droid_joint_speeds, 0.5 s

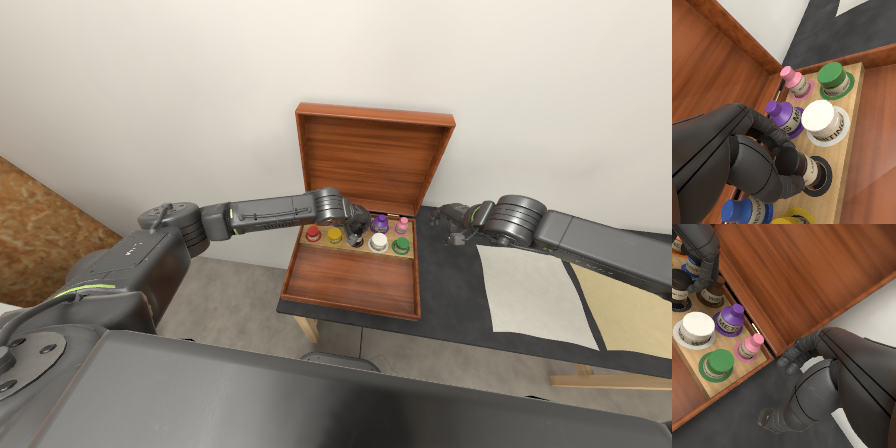R joints 75 67 -94 125 -135 53 -128, 470 -211 998, 0 0 -100, 94 33 0, 46, tips 12 10 105, 20 69 105, 6 68 105, -8 34 55, -18 33 50. L joints 56 30 -82 102 40 -56 35, 490 -5 922, 0 0 -100, -74 68 0, 23, tips 12 -19 104, 19 -55 106, 6 -55 105, -9 -36 47, -18 -35 42. Torso joints 819. Base. Head 8 55. Camera 125 9 1478, 56 8 -82, 14 -99 0

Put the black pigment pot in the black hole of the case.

[0.00, 0.00, 0.00, 0.00, 0.00, 0.00, 0.00, 0.43, 0.000, 0.000, 0.000, 0.000, 0.000, 0.000, 0.000, 0.000, 0.000, 0.000, 0.000, 0.000, 0.000, 0.000, 0.000, -0.02, -0.01, -0.01, -0.04, -0.02, 0.03, -0.01, 0.90, 0.000, 0.000, 0.000, 0.000, 0.000, 0.000, 0.000, 0.000, 0.000, 0.000, 0.000, 0.000, 0.000, 0.000, 0.000, 0.000, 0.000, 0.000, 0.000, 0.00, 0.00]
